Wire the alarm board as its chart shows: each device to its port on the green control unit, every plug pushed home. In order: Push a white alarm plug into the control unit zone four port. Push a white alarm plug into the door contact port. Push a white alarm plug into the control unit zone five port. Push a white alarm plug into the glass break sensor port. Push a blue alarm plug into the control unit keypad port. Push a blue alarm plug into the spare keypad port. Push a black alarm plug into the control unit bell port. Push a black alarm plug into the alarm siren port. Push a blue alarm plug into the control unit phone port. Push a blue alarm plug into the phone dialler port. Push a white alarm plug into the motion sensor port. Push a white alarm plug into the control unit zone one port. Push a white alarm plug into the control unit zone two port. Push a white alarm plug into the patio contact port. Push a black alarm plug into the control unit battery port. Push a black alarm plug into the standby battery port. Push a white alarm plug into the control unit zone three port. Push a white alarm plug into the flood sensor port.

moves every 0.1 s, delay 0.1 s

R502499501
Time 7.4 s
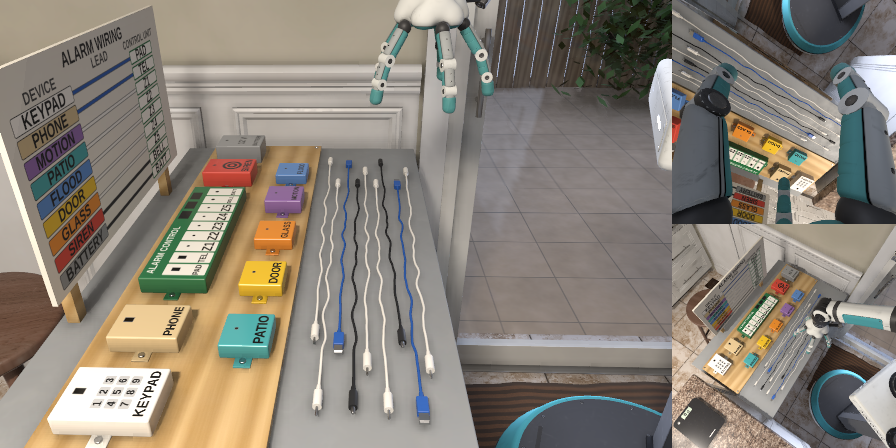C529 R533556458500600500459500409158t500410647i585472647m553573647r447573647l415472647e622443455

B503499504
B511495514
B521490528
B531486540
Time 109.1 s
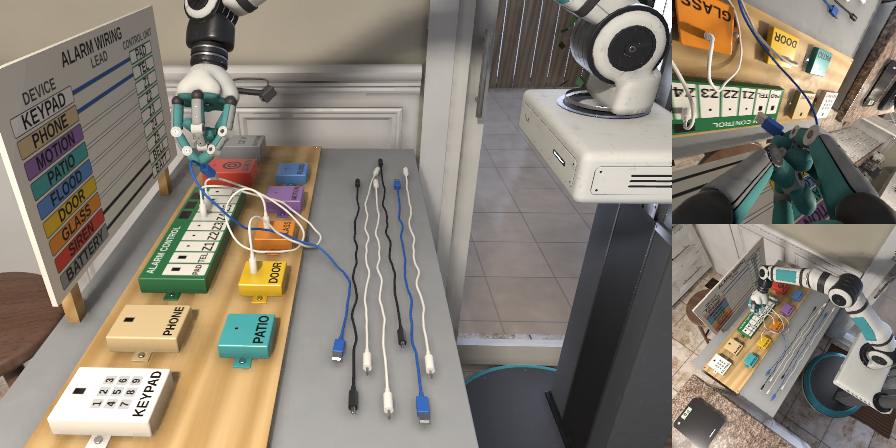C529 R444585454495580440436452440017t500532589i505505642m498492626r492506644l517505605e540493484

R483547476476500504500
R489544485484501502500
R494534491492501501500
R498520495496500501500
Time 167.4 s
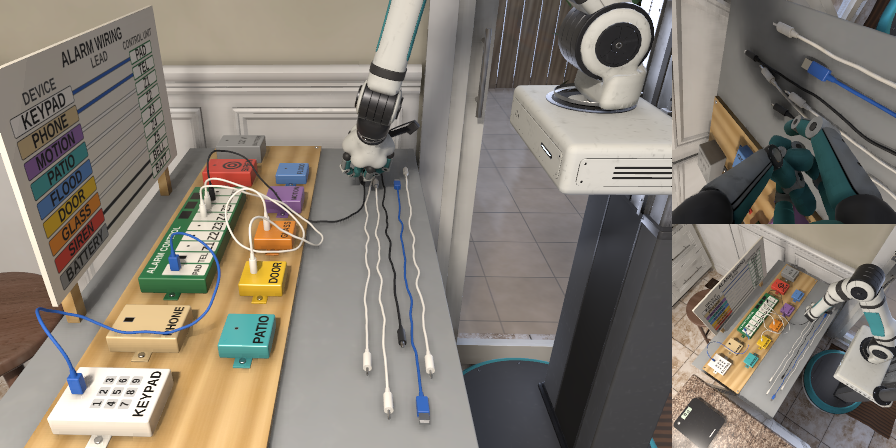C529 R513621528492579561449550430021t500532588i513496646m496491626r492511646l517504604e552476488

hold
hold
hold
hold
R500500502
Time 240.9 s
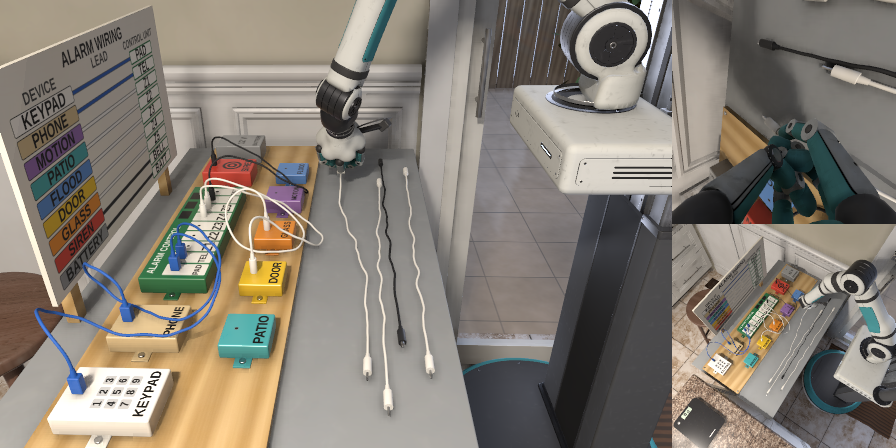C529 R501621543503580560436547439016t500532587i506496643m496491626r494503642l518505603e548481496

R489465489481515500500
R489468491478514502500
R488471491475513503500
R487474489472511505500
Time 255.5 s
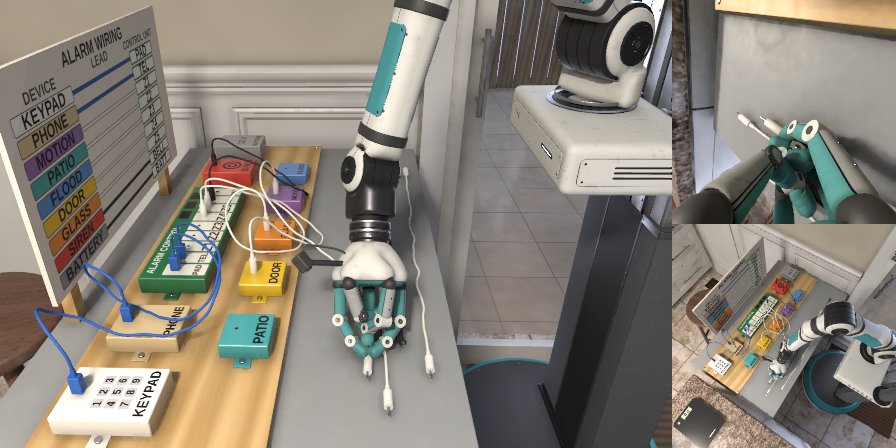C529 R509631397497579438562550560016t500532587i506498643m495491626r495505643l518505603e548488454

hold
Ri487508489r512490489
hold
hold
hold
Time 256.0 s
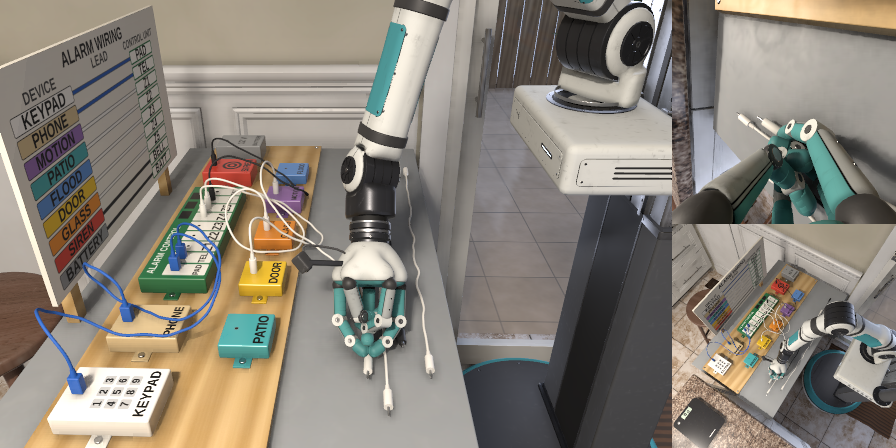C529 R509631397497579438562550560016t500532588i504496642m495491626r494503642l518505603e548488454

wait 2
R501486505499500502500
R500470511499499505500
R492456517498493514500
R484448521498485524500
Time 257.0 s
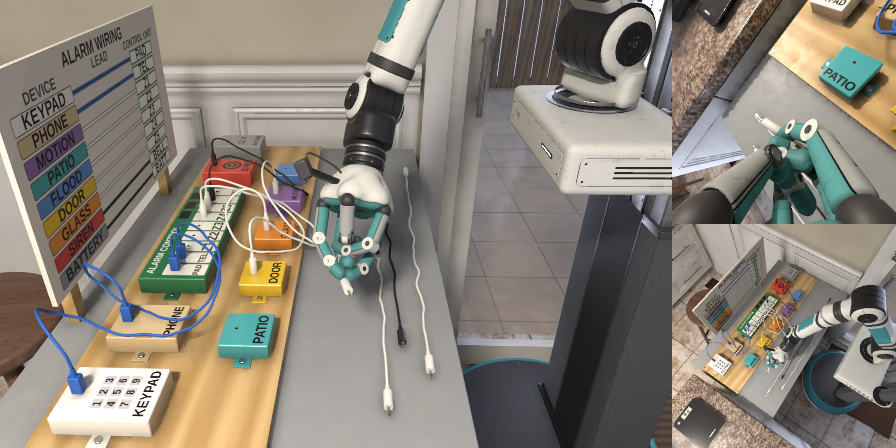C529 R500603408480572434518569570016t500532588i504496642m495491626r494503642l518505603e563471468

R477466520505481531500
R474471523507482531500
R469477525509483531500
R466484527510483530500
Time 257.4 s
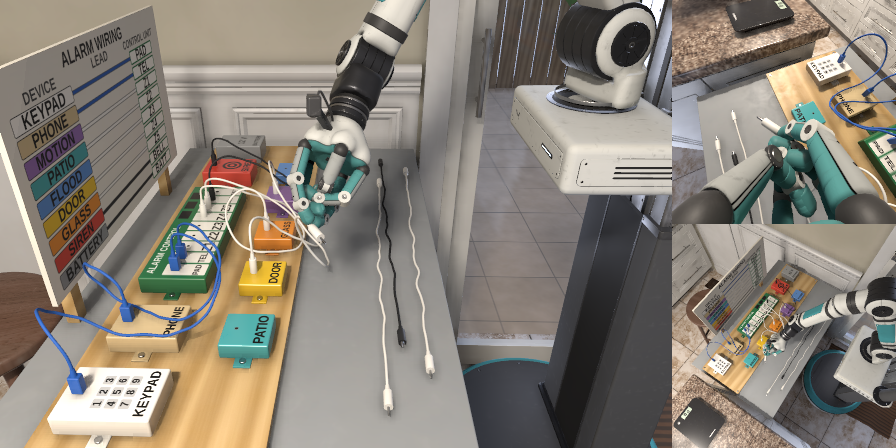C529 R487586418466564431459556572016t500532588i504496642m495491626r494503642l518505603e569466476

R465492529512483530500
R464496530513484530500
R464499531515484529500
R463499531516484529500
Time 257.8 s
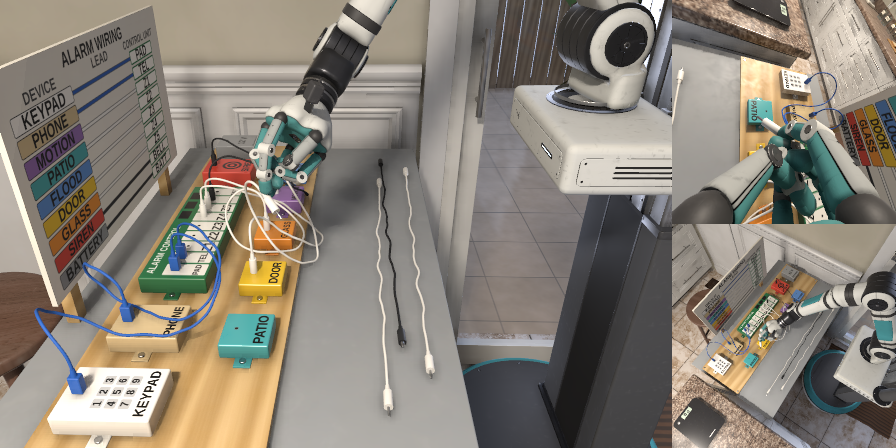C529 R472583428456559432428522566016t500532588i504496642m495491626r494503642l518505603e565468479

R463499531516485529500
R462501531517485529500
R461507532518485528500
R461516533519486527500
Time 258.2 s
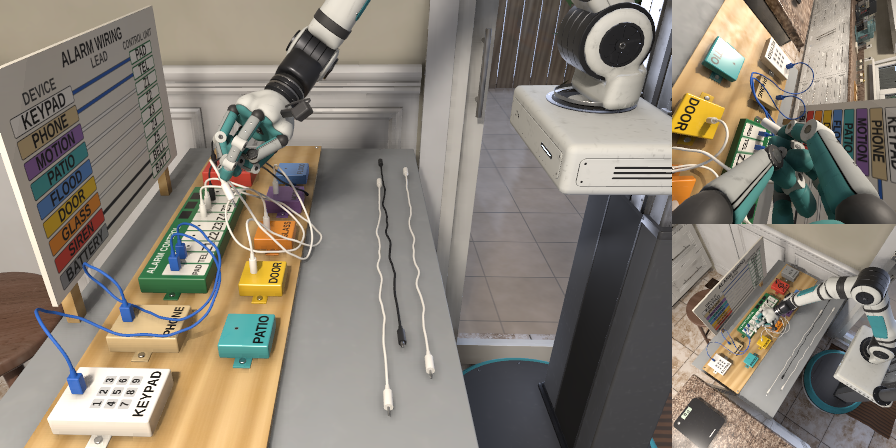C529 R455583442448555435415472545016t500532587i504496642m495491626r494503642l518505603e556473484

R466533529519486524500
R474547522517486519500
R483545515511491512500
R490535510505496505500
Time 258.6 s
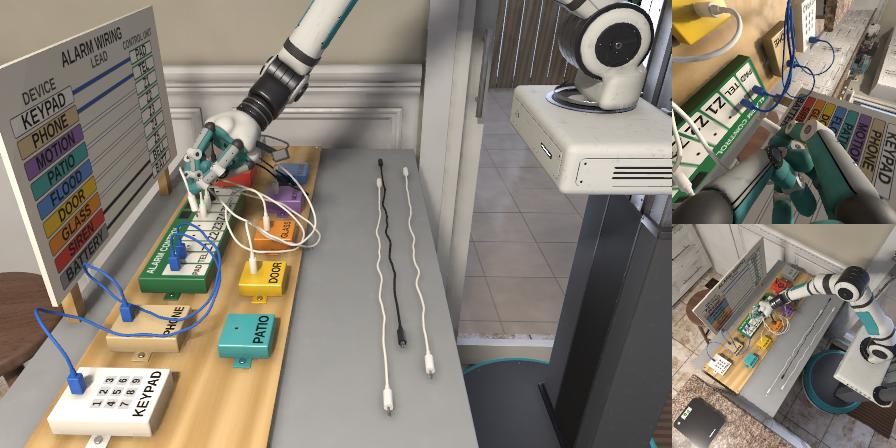C529 R438600455443553437426434511016t500532588i504496642m495491626r494503642l518505603e539491490

R496521505502499501500
R499509502
hold
hold
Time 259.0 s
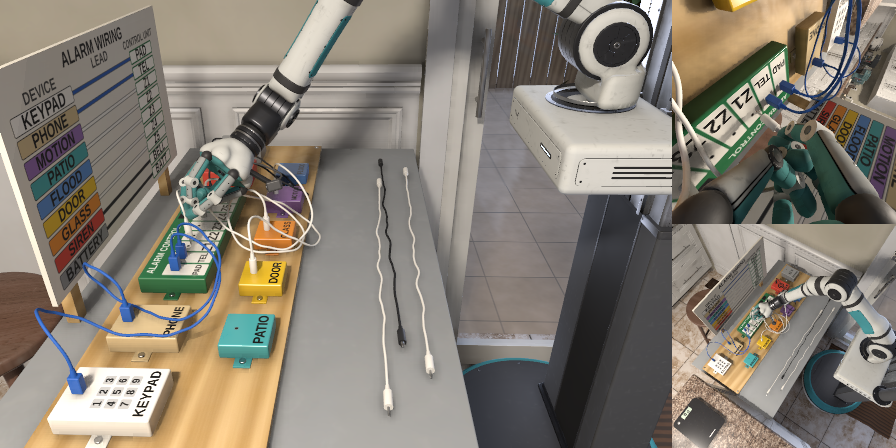C529 R436608457443553437427432507015t500532587i503497641m495491626r495502641l518505603e535495491

hold
hold
hold
hold
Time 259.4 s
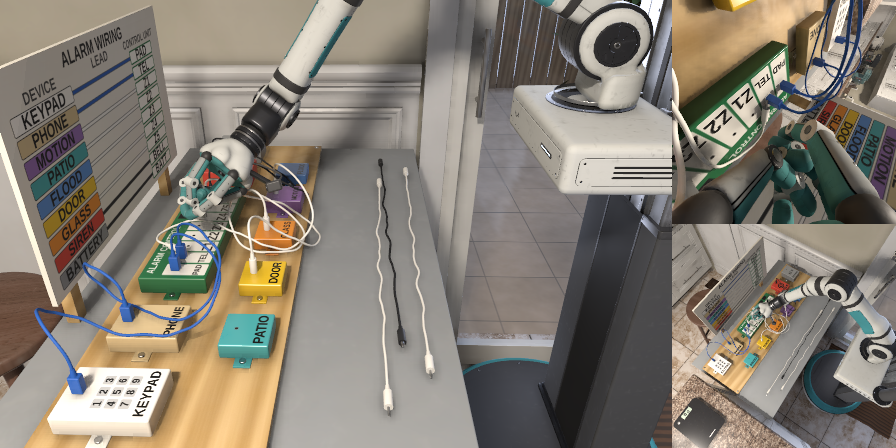C529 R436608457443553437427432508016t500532588i504496641m495491626r495502641l518505603e535495491

hold
Ri510499505r497509506
hold
hold
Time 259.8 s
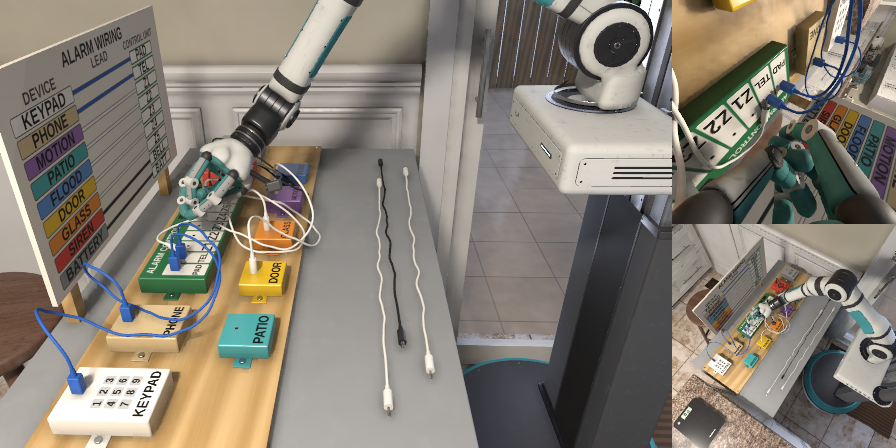C529 R436608457443553437427432508017t500532587i508497643m495491626r495505644l518505603e535495491

Rr498504502
hold
hold
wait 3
R499487500500500501500
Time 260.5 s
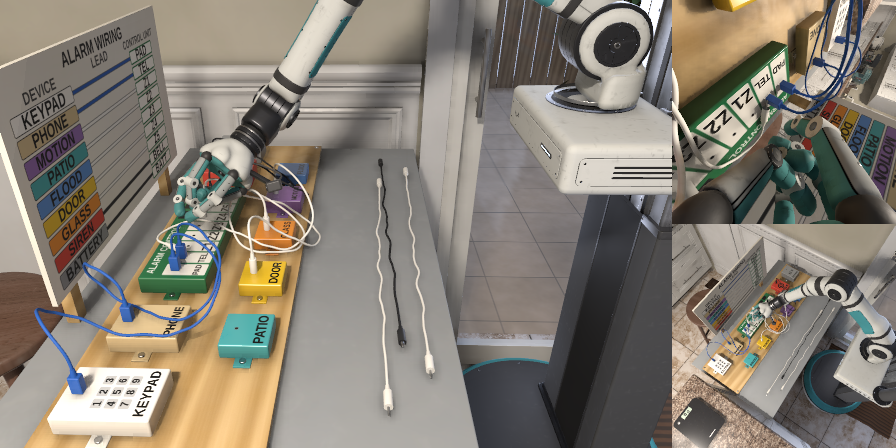C529 R436608457443553437427432508021t500532588i513495646m495491626r492511647l518505603e535495491

R496476500498500501500
R496477500494501493500
R495484500490502484500
R495489500489502479500
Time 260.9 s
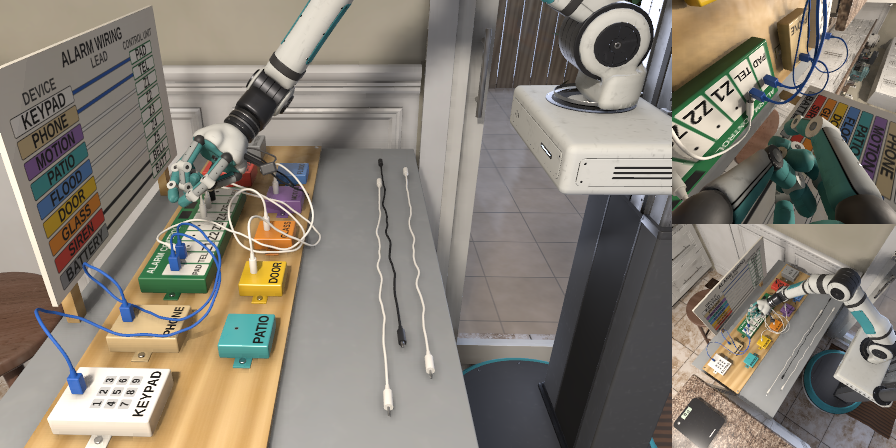C529 R434600456446553435423438513021t500532587i513495646m495491626r492511647l518505603e537492491

R495491500491503478500
R494492499494504477500
R494494498496505477500
R494498499499506476500
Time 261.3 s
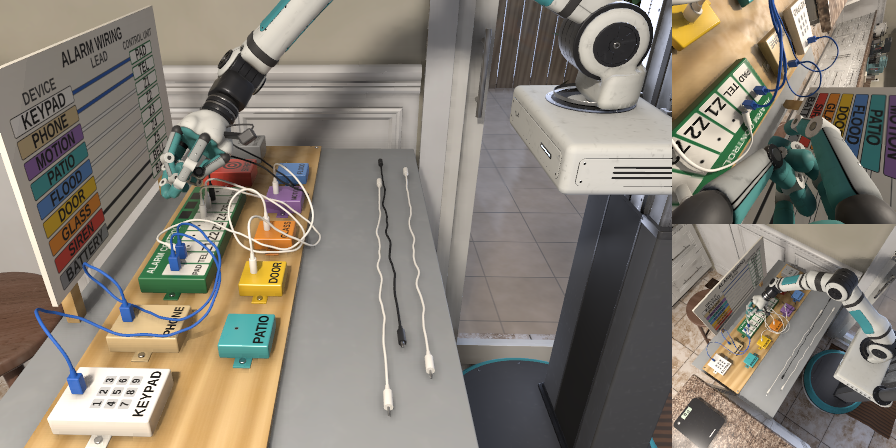C529 R431597455464562430407473524021t500532588i513495646m495491626r492511647l518505603e535496492

R494501499502508476500
R495503498505510476500
R496504498507511477500
R497505499509513478500
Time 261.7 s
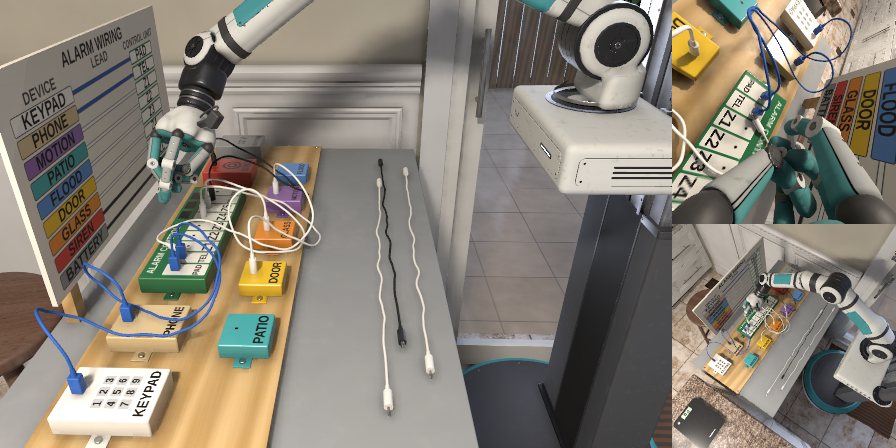C529 R429599454479575437406502534021t500532587i513495646m495491626r492511647l518505603e532501490

R498506498511516479500
R498505498514518481500
R499506498516520483500
R499506499517522485500
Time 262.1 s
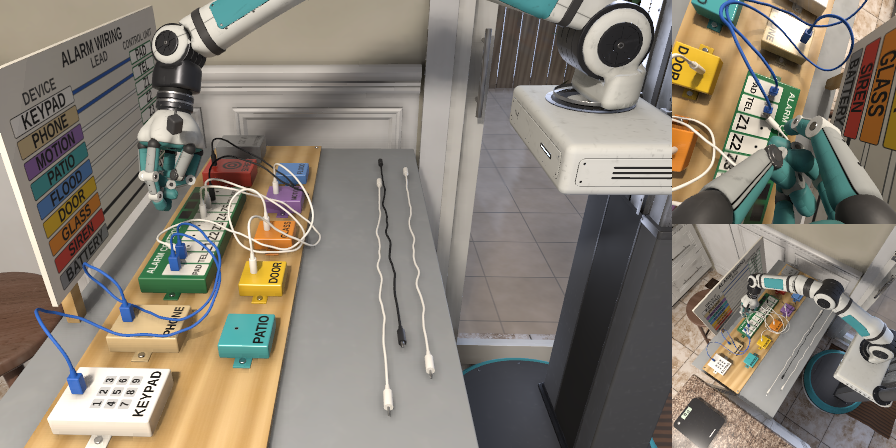C529 R428603454492591460424520562021t500532588i514495646m495491626r492511647l518505603e528508483

R499507498518523487500
R499509498519525491500
R499511498519525494500
R498515498514518497500
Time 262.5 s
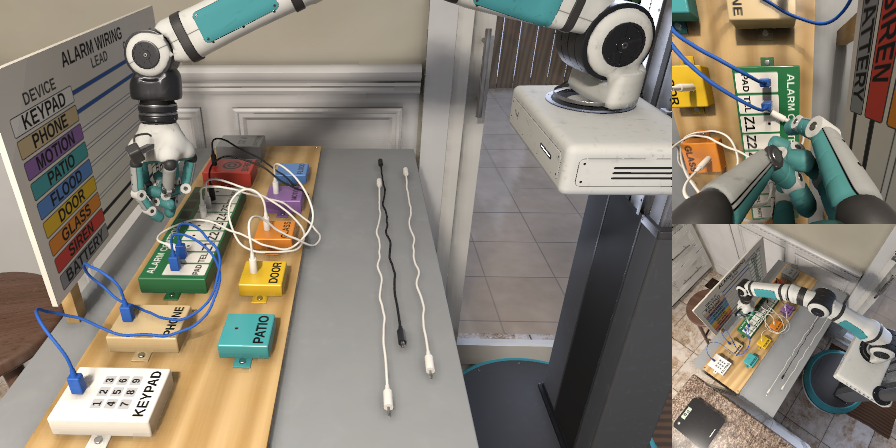C529 R427607454497599485451511586021t500532587i514495646m495491626r492511647l518505603e527513476

R498520499508510498500
R499516500
R500508501
R501502501500500501500
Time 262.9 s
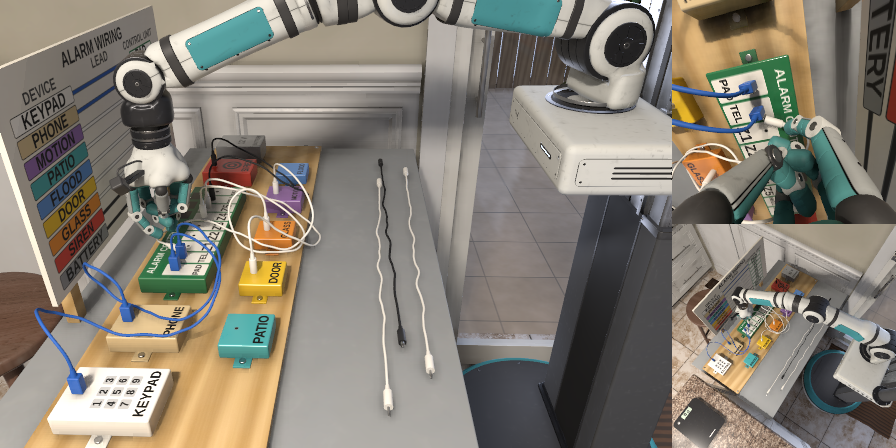C529 R426614454498600496463503593021t500532588i514495646m495491626r492511647l518505603e524522472

hold
hold
hold
R501503501
